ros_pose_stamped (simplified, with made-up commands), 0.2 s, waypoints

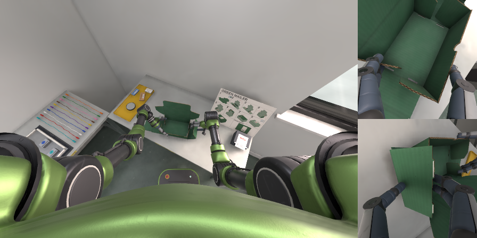R 485 -135 97, 13 57 -81, 18 79 59, 54, tips 0 -34 145, 12 38 147, -12 38 147. L 509 110 73, 8 -59 -80, -98 -18 4, 126, tips 0 75 146, 12 -76 145, -12 -77 145. Base. Head 0 62. Camera 97 1 992, 47 0 -88, 0 -100 0
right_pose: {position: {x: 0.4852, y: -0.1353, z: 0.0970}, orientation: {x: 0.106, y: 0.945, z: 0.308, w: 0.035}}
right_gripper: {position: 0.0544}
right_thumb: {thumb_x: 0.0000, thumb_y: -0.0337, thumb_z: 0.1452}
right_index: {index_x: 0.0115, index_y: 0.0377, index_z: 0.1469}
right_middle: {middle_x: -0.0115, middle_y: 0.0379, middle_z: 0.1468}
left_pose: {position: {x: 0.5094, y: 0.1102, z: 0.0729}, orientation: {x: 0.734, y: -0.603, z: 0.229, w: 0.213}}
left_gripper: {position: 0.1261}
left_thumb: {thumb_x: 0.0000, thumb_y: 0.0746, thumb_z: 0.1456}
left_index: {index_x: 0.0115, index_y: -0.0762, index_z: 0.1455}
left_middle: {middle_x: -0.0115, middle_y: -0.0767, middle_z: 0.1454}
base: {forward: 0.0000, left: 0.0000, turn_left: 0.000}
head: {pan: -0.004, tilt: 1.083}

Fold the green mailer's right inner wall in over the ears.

right_pose: {position: {x: 0.4784, y: -0.1644, z: 0.0859}, orientation: {x: 0.102, y: 0.908, z: 0.403, w: 0.045}}
right_gripper: {position: 0.0509}
right_thumb: {thumb_x: 0.0000, thumb_y: -0.0304, thumb_z: 0.1448}
right_index: {index_x: 0.0115, index_y: 0.0376, index_z: 0.1469}
right_middle: {middle_x: -0.0115, middle_y: 0.0373, middle_z: 0.1467}
left_pose: {position: {x: 0.5038, y: 0.1074, z: 0.0678}, orientation: {x: 0.733, y: -0.602, z: 0.219, w: 0.230}}
left_gripper: {position: 0.1190}
left_thumb: {thumb_x: 0.0000, thumb_y: 0.0726, thumb_z: 0.1460}
left_index: {index_x: 0.0115, index_y: -0.0832, index_z: 0.1425}
left_middle: {middle_x: -0.0115, middle_y: -0.0377, middle_z: 0.1534}
